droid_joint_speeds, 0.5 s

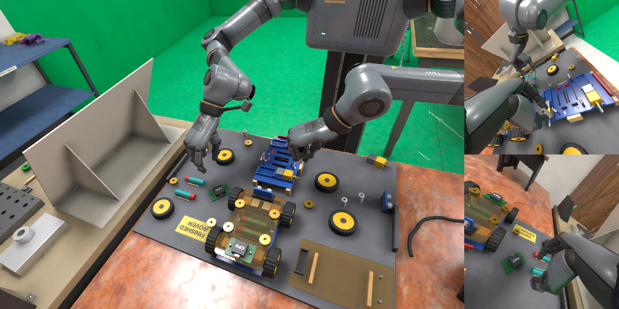R joints 36 53 -45 106 28 -72 63, 638 -212 93, 4 0 -100, 99 -14 4, 23, tips 17 19 124, 26 73 125, 6 44 75, -13 40 67. L joints 47 50 -51 115 70 -58 0, 530 16 112, 0 -4 -100, -40 91 -4, 0, tips 16 -35 123, 25 -58 124, 6 -45 64, -14 -43 56. Torso joints 593. Camera 992 161 595, -56 -45 -69, -53 84 -12

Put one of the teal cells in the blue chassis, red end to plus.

[-0.04, 0.08, 0.06, -0.25, 0.13, 0.29, -0.21, 0.76, 0.000, 0.000, 0.000, 0.000, 0.000, 0.000, 0.000, 0.000, 0.000, 0.000, 0.000, 0.000, -0.01, -0.07, -0.06, 0.00, -0.16, 0.02, 0.15, 1.00, 0.000, 0.000, 0.000, 0.000, 0.000, 0.000, 0.000, 0.000, 0.000, 0.000, 0.000, 0.000, 0.000]
